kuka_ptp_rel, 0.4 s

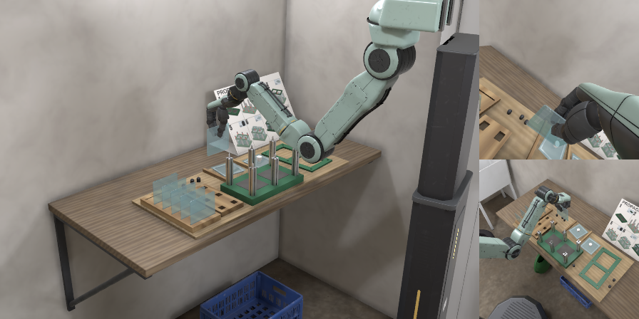R joints 11 29 96 -2 -86 3, 732 -114 1085, 4 -1 -100, 97 -25 4, 0, tips 19 47 149, 31 64 150, 8 64 150, -13 51 68. Torso joints 770. Base. Camera -383 1640 1913, 46 -79 -41, -86 -50 0

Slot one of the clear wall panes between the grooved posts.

PTP_REL {A1 9.50, A2 -2.84, A3 9.83, A4 6.02, A5 -6.49, A6 -7.34}
